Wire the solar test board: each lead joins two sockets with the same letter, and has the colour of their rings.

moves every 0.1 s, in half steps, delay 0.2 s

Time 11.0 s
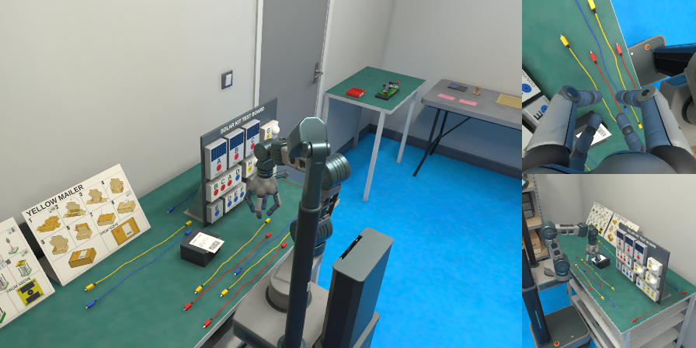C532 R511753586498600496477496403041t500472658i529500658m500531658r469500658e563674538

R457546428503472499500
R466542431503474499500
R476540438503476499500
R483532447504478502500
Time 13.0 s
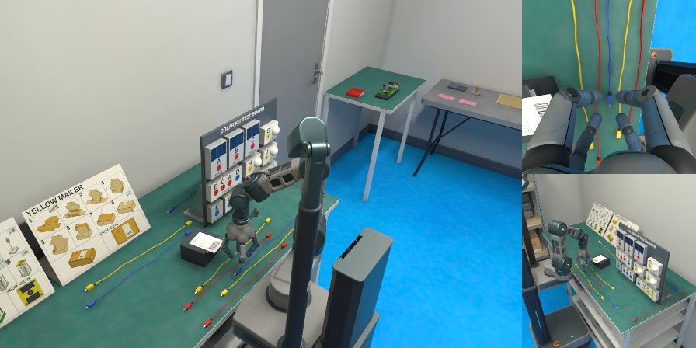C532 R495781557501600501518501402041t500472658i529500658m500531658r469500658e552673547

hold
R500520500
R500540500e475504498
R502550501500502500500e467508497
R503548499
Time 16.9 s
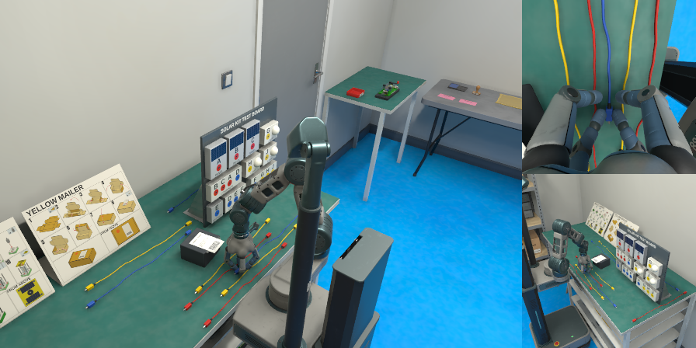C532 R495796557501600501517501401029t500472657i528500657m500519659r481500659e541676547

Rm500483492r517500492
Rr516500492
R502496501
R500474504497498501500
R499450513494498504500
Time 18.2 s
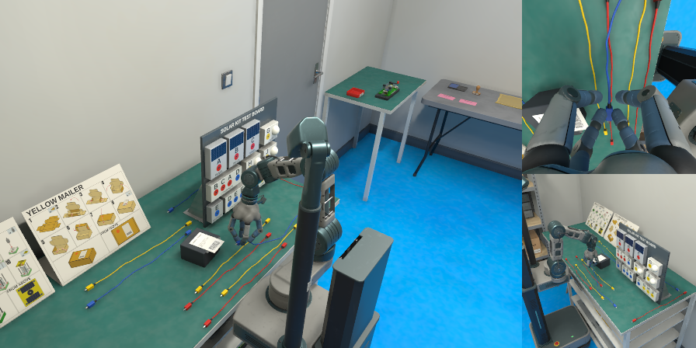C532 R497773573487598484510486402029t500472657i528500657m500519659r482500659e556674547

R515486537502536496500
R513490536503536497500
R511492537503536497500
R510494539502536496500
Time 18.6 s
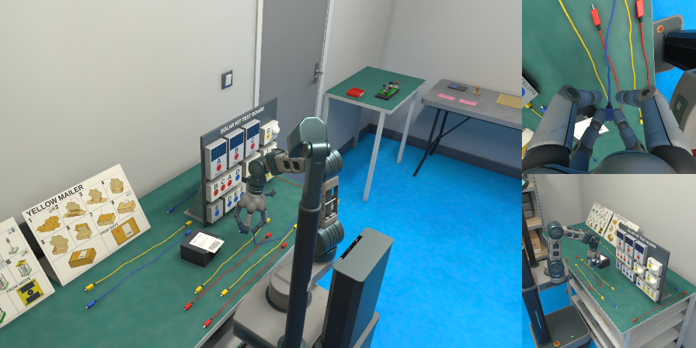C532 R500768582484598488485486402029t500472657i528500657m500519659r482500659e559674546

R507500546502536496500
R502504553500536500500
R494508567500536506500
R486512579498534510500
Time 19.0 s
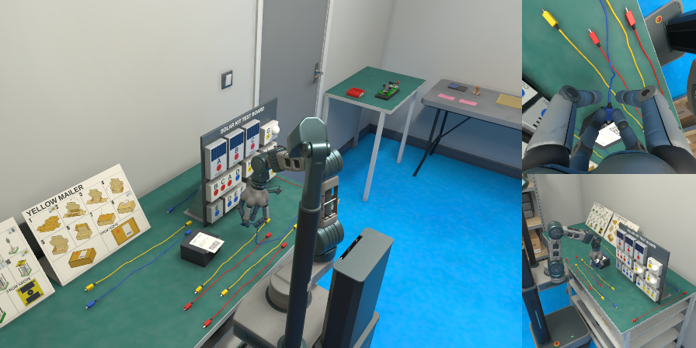C532 R503767591484599494459488410029t500472657i528500657m500519659r482500659e558674548

R482516590498528514500
R481514596499526517500e487524562
R493506599500524520500
R509500597501522522500
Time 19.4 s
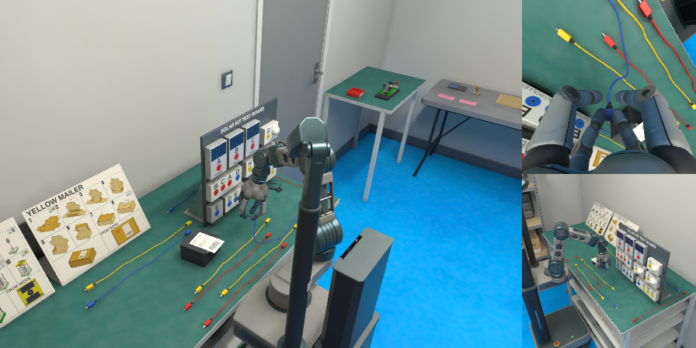C532 R500769607477597497440483422029t500472657i528500657m500519659r482500659e554676557

R529506592501524522500
R548518581502528520500
R558534563504532517500
R553548548505534515500
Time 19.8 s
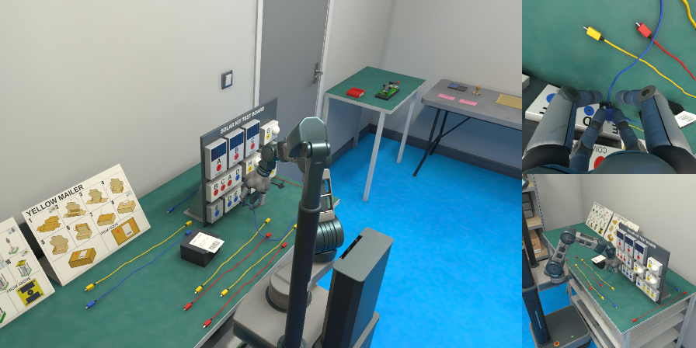C532 R501770628463593502430473434029t500472657i528500657m500519659r482500659e555682569

R536552539504534510500
R518546536503536508500
R494536534502536505500
R477528534503534503500
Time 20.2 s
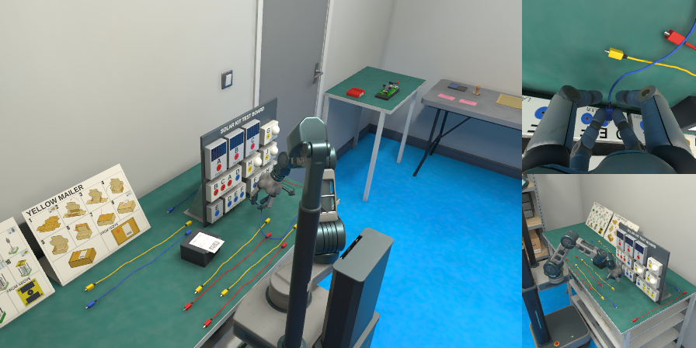C532 R511779640455588514420466451029t500472657i528500657m500519659r482500659e560685574

R471518529502528501500
R474510520503520499500
R485504511503512499500
R491502505
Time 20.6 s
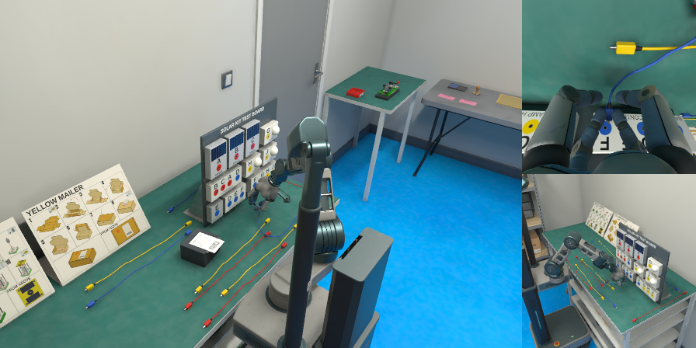C532 R508785647457587525411464471029t500472657i528500657m500519659r482500659e557687577

hold
R499500502500500500500
R500500500
hold
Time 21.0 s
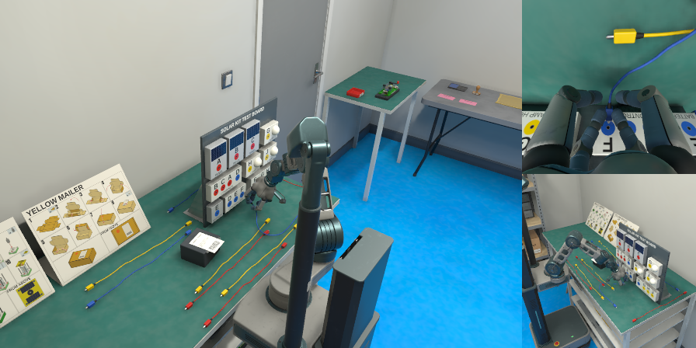C532 R506786649458586528410465475029t500472657i528500657m500519659r482500659e554687578

hold
hold
hold
R485498509
R473496519
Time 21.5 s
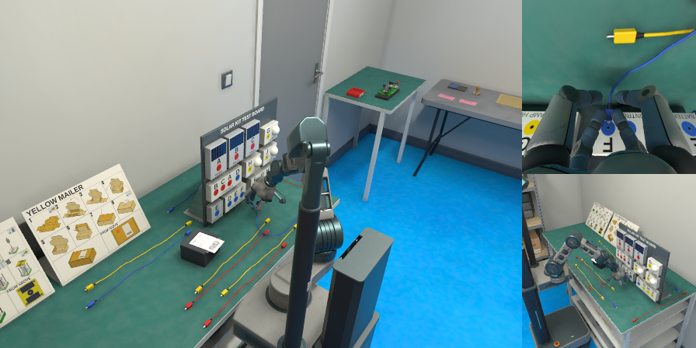C532 R506786649458586528410465476029t500472657i528500657m500519659r482500659e554687578

R473496519
R484496513
R493496506501500503500
R494498504504500506500
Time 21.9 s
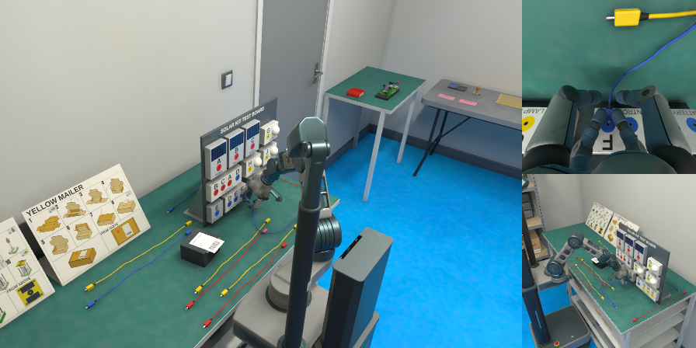C532 R502786652458587528410465475029t500472657i528500657m500519659r482500659e552688580

R494498504506500507500
R492496503507500509500
R492496503507500509500
R492496503507500509500m500496497r502500498
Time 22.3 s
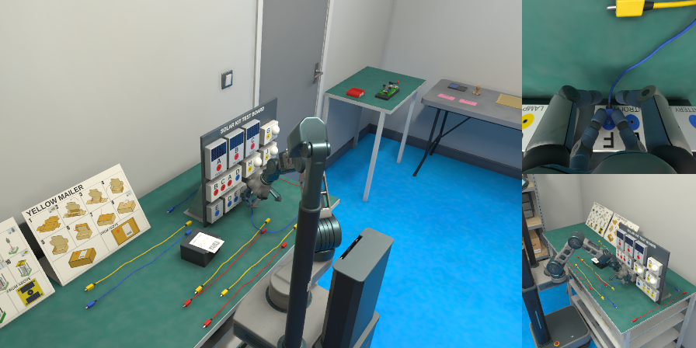C532 R501785652456585530411463475028t500472657i528500657m500519659r482500659e552688580

Rm500494496r504500497
R491494505m500492495r505500496
Rm500489494r508500495
Rm500486494r510500495
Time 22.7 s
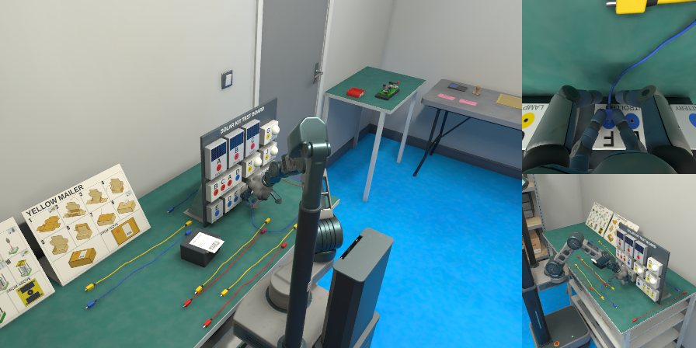C532 R501785653452582533412459474029t500472657i528500657m500519659r481500658e553688580

Rm500485494r513500495
hold
R490494502504498506500
R490492502507498509500
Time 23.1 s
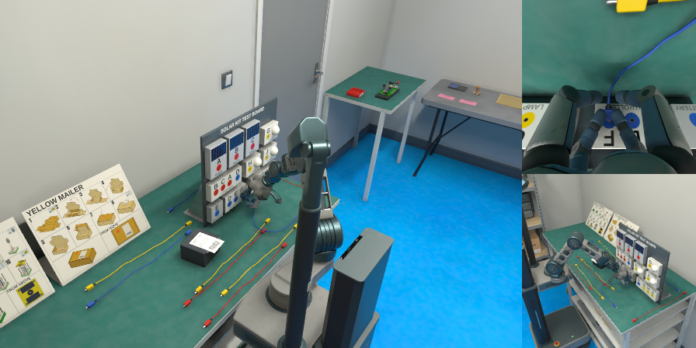C532 R501785653452582533412459474028t500472657i528500657m500518658r481500658e553688580

R488490504509500510500
R488490504509500510500e512508492
R485488505510498513500e513508495
R490492502508498512500
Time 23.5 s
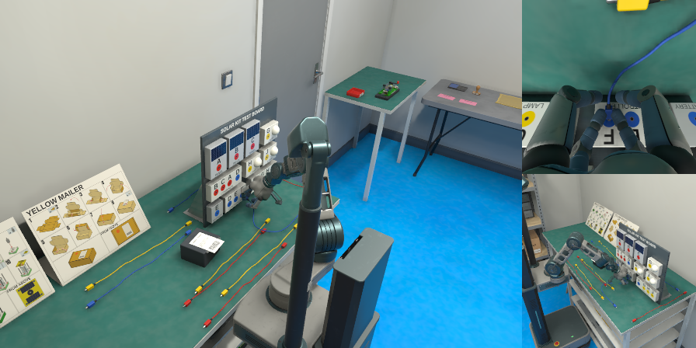C532 R501785653449579535414456473028t500472657i528500657m500518658r482500658e555688580

R490496502
R491498501
R491500501
R490502502
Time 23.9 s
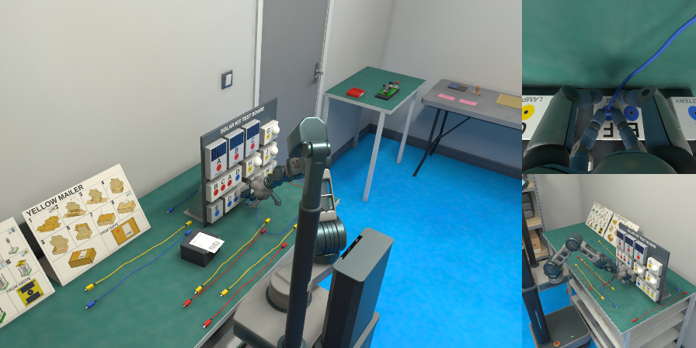C532 R499783653444573538417452471027t500472657i528500657m500518658r481500659e557689579

R490504502
hold
hold
R493502501
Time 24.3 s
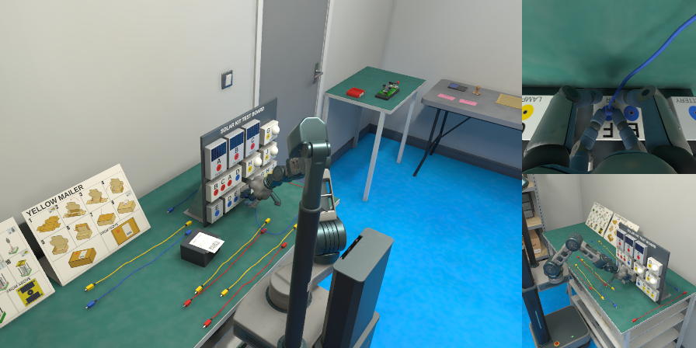C532 R499783654444573538417452470028t500472657i528500657m500518658r481500658e557690579

hold
hold
hold
hold
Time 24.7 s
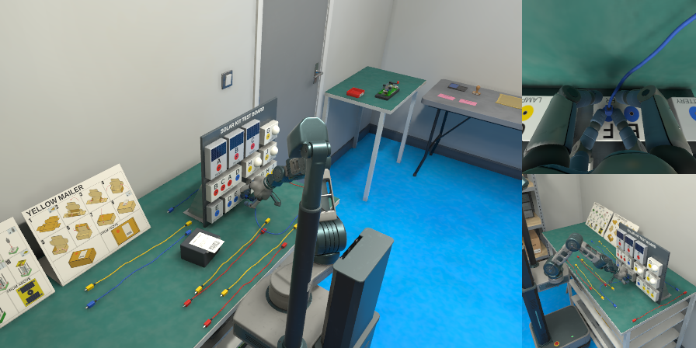C532 R499784654444573539417452470027t500472657i528500657m500518658r481500658e557690579

Rm500505500r494500500
Rm500508500r492500500
Rm500508499r492500499
Rm500507500r492500500
Rm500504501r491500502
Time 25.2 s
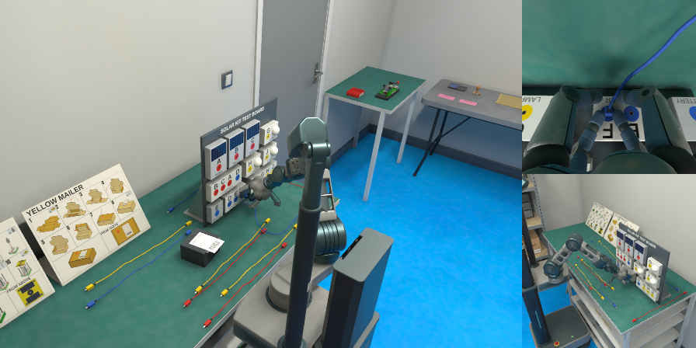C532 R498784654444573538418452470032t500472657i528500657m500522658r478500658e557690579

Rm500502503r493500504
Rm500496501r499500502
Rm500492501r504500502
Rr506500501
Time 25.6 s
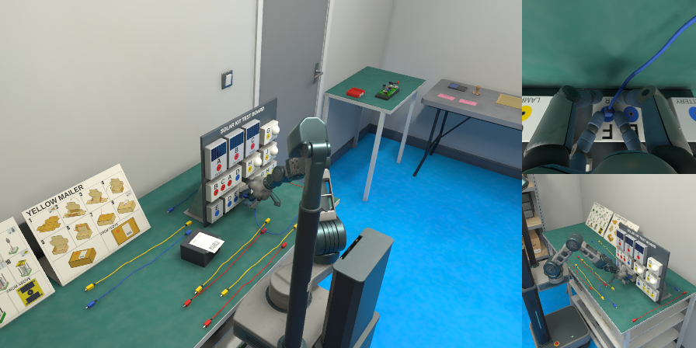C532 R498784653444573538418452470034t500472657i528500657m500524658r476500657e556690580

Rm500498500r506500501
Rm500501499r502500501
Rm500504499r499500501
Rm500507499r496500500
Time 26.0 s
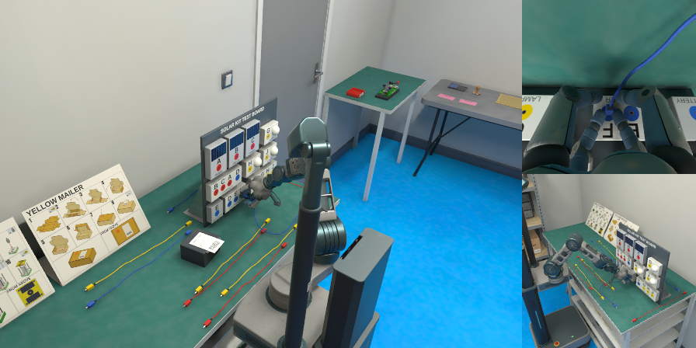C532 R498783654443573539418452470030t500472657i528500657m500520659r480500659e556690579

R496500498501500503500m500507499r493500499
R500496494506500511500r492500499
R507492488514502519500m500504501r492500499
R512488486516502524500m500500502r493500500
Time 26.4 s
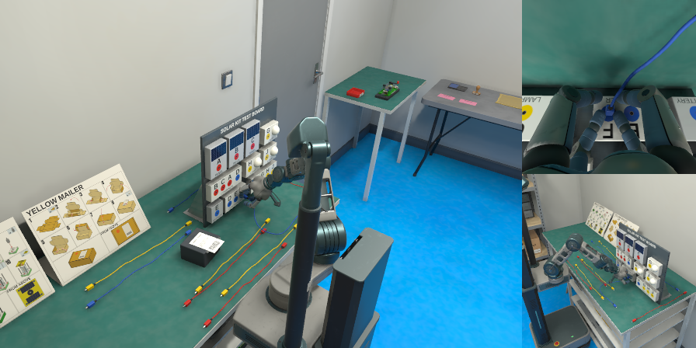C532 R498784654443572539418451470034t500472657i528500657m500524657r478500658e557690579

R512490486516502524500m500497501r500500501
R509494493511502515500m500497500r503500500
R503498497504500506500m500498499r504500500
hold
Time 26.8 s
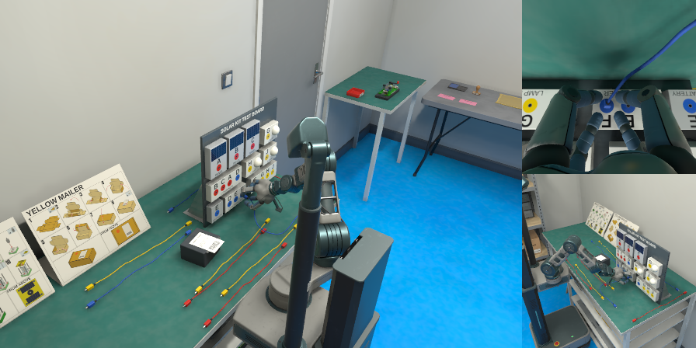C532 R500781651433557547426442466035t500472657i528500657m500525659r472500658e562691578

R500500500499500502500m500500499r502500500
hold
R501500498500500500500
Rt500511500i492500501m500492500r509500500
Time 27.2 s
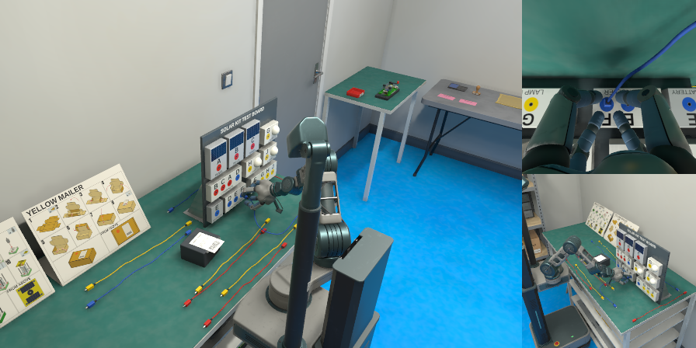C532 R500781651432556548427441465033t500472657i528500657m500524658r475500658e563692578

Rt500513500
Rt500512500i492500501
Ri492500501
Rt500504500i492500500
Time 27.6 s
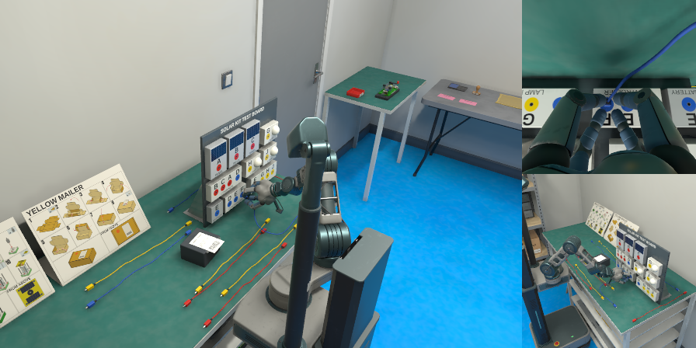C532 R500781651432556548427441465017t500482658i522500658m500518658r483500658e563692578

Rt500504499i491500499
Rt500504499i490500498
Rt500504498i489500497
Rt500504497i488500496
hold
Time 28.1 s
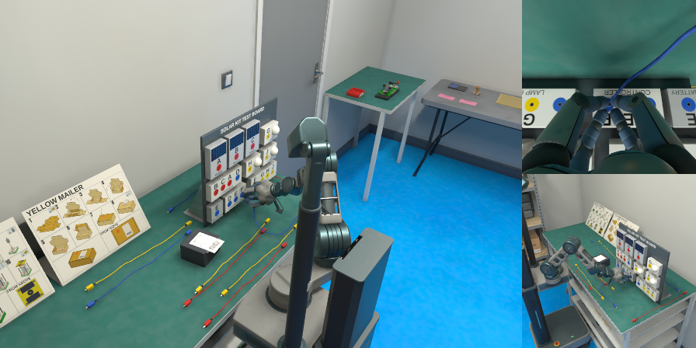C532 R501781651432556548427441465011t500486658i516500660m500516658r484500658e563692578

Rt500504496
hold
hold
R500498504
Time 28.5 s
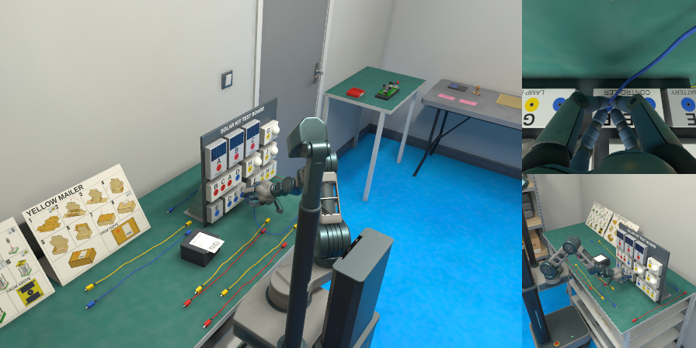C532 R501781651432556548427441465011t500486657i515500661m500516658r484500658e563692578

R499494508
R497496507
R493498506
R492498508
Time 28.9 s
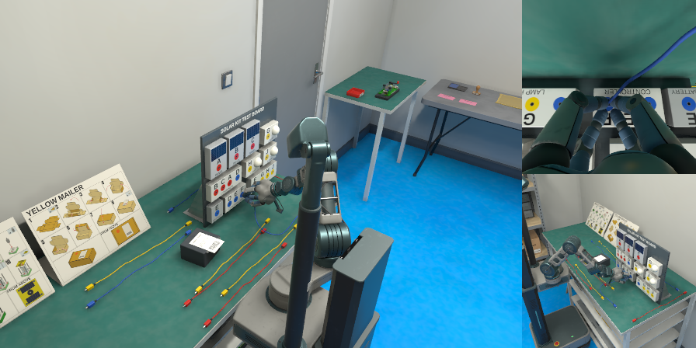C532 R501780651432556548427441465011t500486656i514500660m500516658r484500658e563692578

R491498507
hold
Rt500500503
Rt500500504
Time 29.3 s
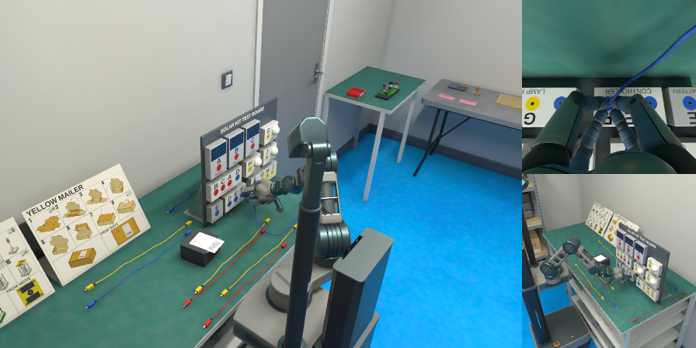C532 R501780652432556547427441465011t500486656i514500661m500516658r484500658e563692578

Rt500502504
hold
R491498507t500504498
R488498508t500505494
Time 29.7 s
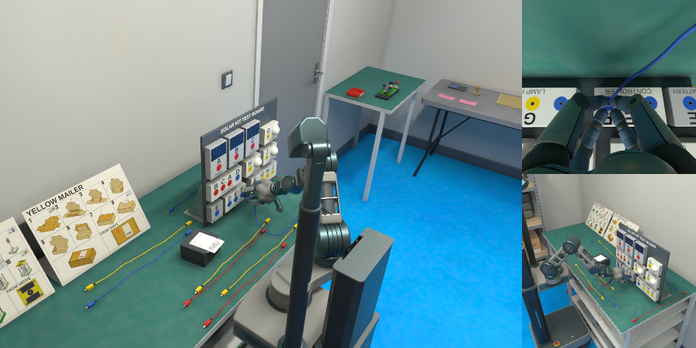C532 R501780652432556548427441465012t500485660i515500661m500516658r484500658e563692578

R483498510
R483498510t500502497
R482498512t500503497
R481498514t500504498
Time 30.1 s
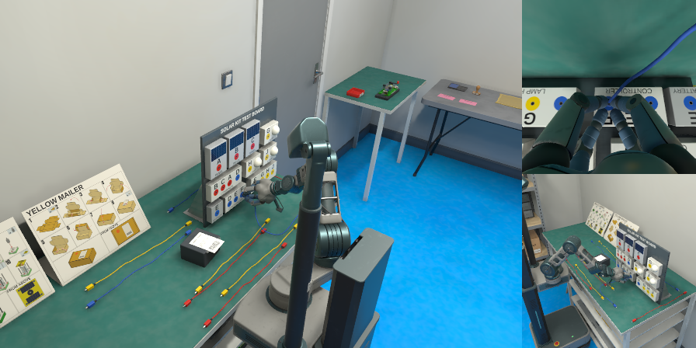C532 R500780652432557547427441466012t500485658i514500661m500516658r484500658e563692579

R483498515t500506498
Rt500507498
Rt500508498
hold
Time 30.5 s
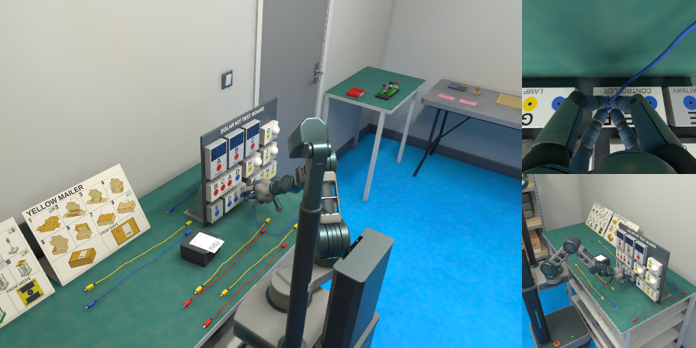C532 R500780652433557547427441466012t500485657i515500660m500516658r484500658e562692579

hold
hold
R490498504
R495498502
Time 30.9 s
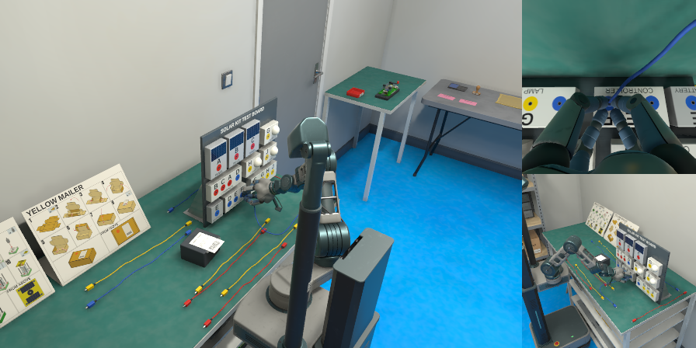C532 R500780653433557547427441466011t500486658i515500661m500516658r484500658e562692579

R501498498
R507498494t500500499
Rt500501498
Rt500502497
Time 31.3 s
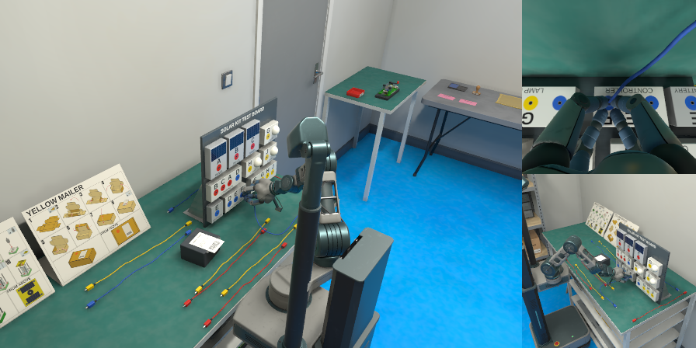C532 R500780652432556548427441465011t500486658i515500661m500516658r484500658e562692579

R505498498t500504496
R507498499t500506496
Rt500508497
hold
Rt500491500i508500500m500508499r492500499
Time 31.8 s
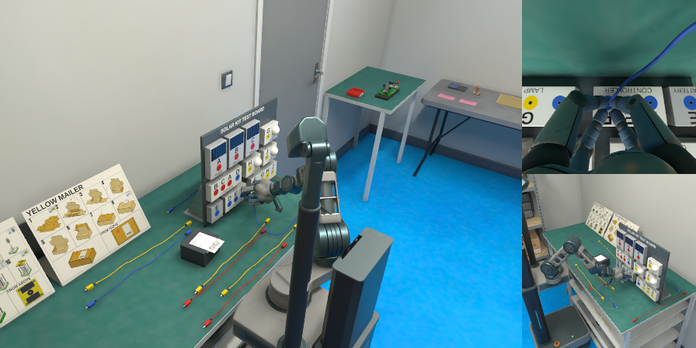C532 R500780652432556548427441465013t500484657i514500660m500516658r484500658e563692579

Rt500489497
R505500498t500490497i508500500m500508499r492500499
R498500499t500491500i508500500m500509501r491500501
Rt500496502i508500499r492500500
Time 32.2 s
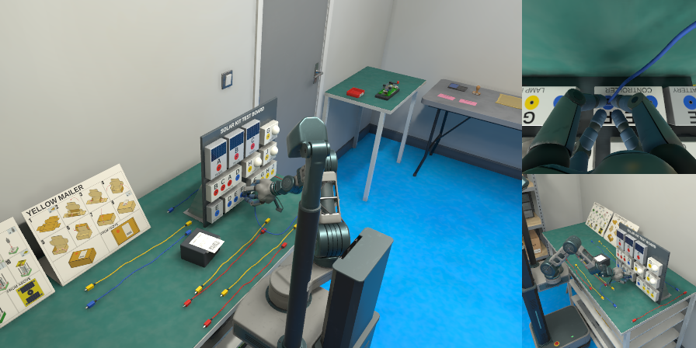C532 R501780652432556548427441465024t500479656i518500660m500521657r479500657e563692578

R498500499t500498503i507500499
Ri504500498
Ri501500498r499500500
Rm500501500
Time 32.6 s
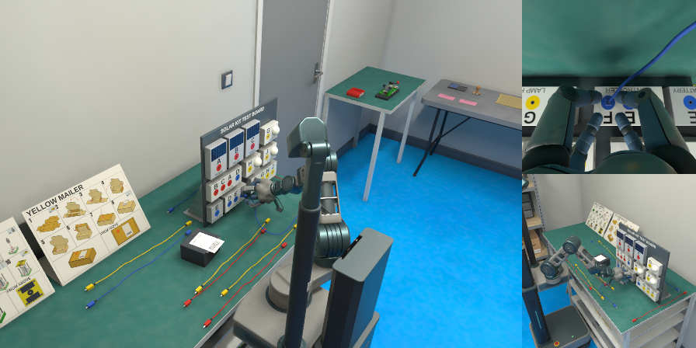C532 R501780652432556548427441465039t500471657i527500660m500529658r470500657e563692578

hold
hold
R517484490498514499500
R534470482497528497500
R547466476494534493500
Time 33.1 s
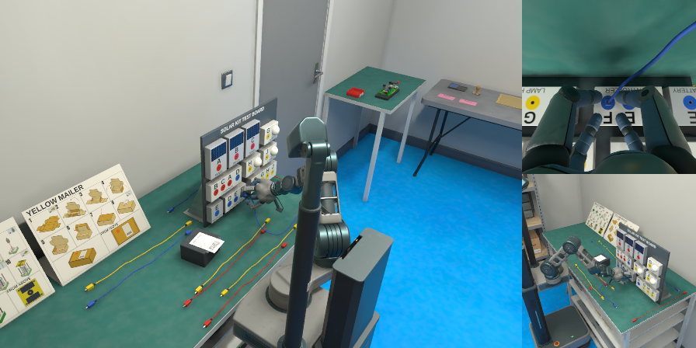C532 R501780652433556548427441466040t500471658i528500658m500530658r469500657e563692578

R553476483491534490500
R560486491486532488500
R561494493482530486500
R564502498480530485500
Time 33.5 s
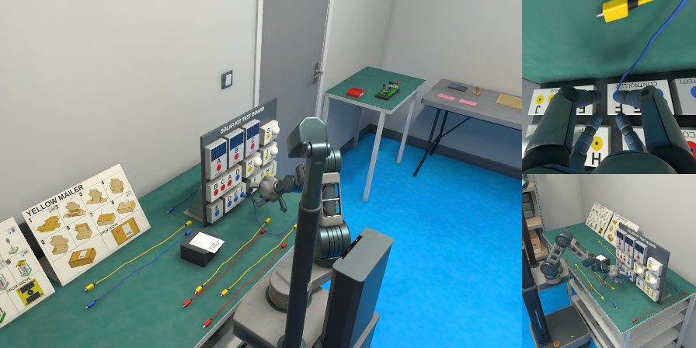C532 R512774648448561560418444487040t500471658i528500658m500530658r469500657e563682566

R561508504478528484500
R557510509476528485500
R552512511476528485500
R544510510477530488500
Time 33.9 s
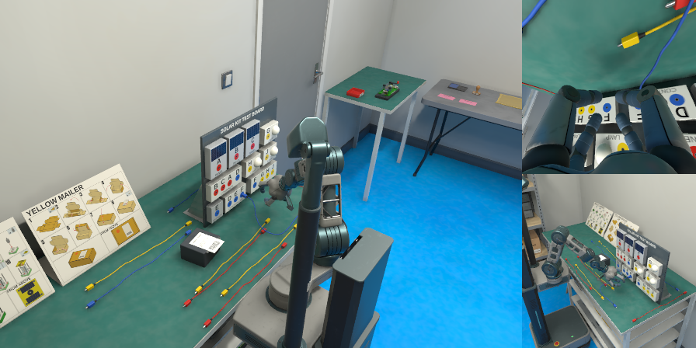C532 R525775648467574558413452512040t500471658i528500658m500530658r469500657e563678559

R537508511478530491500
R532506511479532493500
R528506512481532494500
R526502511481532494500
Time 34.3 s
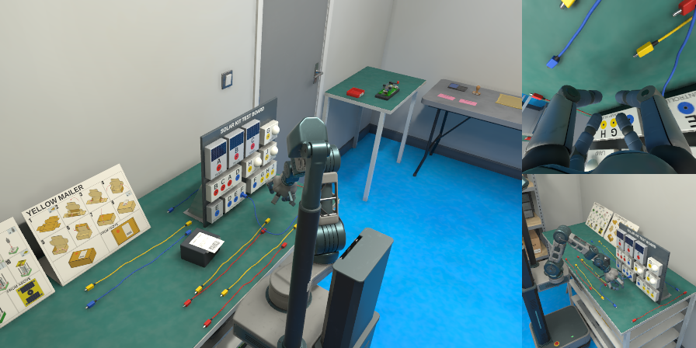C532 R535777650485585550415463538040t500471658i528500658m500530658r469500657e560678561

R526500511480532496500
R527498509479530498500
R528496505478530500500e497514527
R532494501476528501500
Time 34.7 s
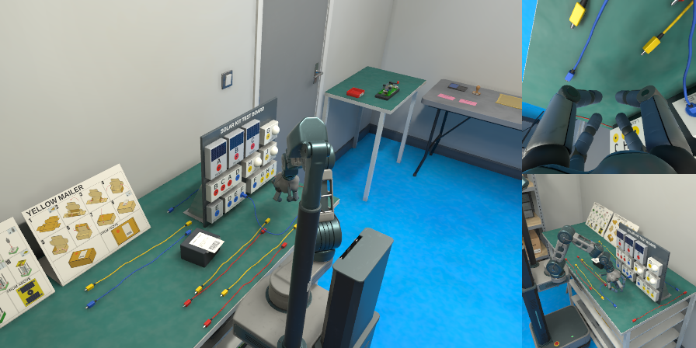C532 R541777652498592539426472561040t500471658i528500658m500530658r469500657e557679566

R538496498475528503500
R540498497475528503500
R541500495474526504500
R542504494476528505500
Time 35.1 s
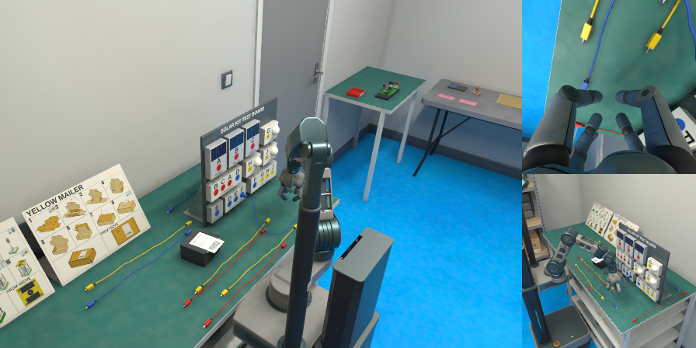C532 R548777651503598522441484579040t500471658i528500658m500530658r469500657e557682572

R540510493478530506500
R531520493482532506500
R526526494487532505500
R519532497491532505500
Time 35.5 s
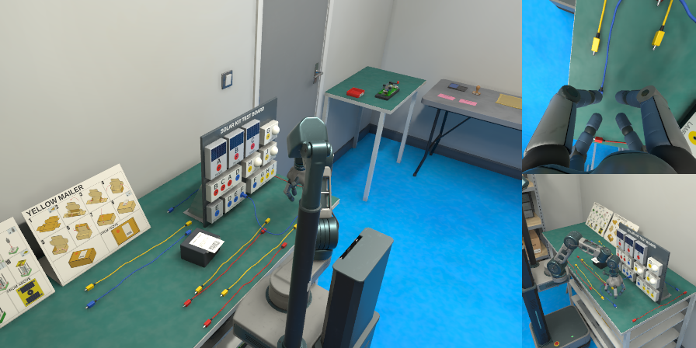C532 R556778649502600504460497592040t500471658i528500658m500530658r469500657e559685579

R510530498497528503500
R503520499497518501500
R501508498
hold
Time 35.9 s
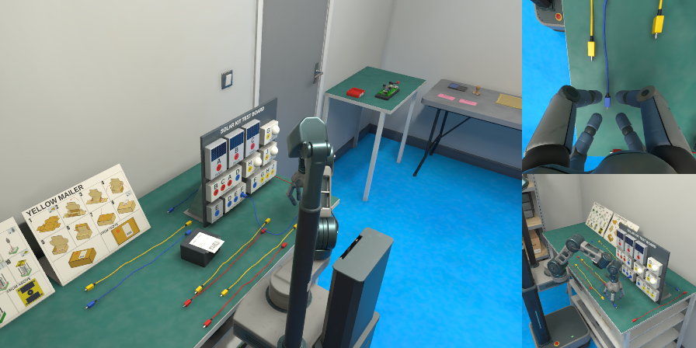C532 R560784648499600499481501598040t500471658i528500658m500530658r469500657e561688584

hold
hold
R500524500
R500546500
R500550500
